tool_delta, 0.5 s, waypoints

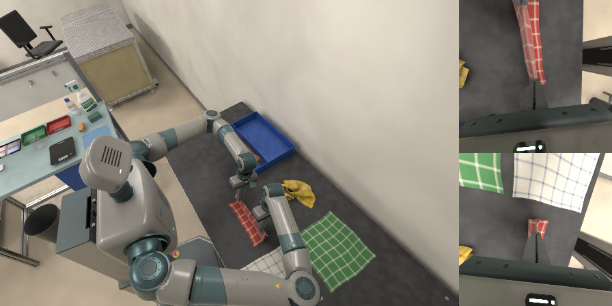R 2 1069 426, -23 96 -13, -83 -26 -49, 2. L -93 1069 585, -22 97 -13, -83 -26 -49, 2. Base. Camera 1150, -10 77 63, 99 13 0

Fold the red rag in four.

R500459518483500500498 L500459518483500500498 B500500500
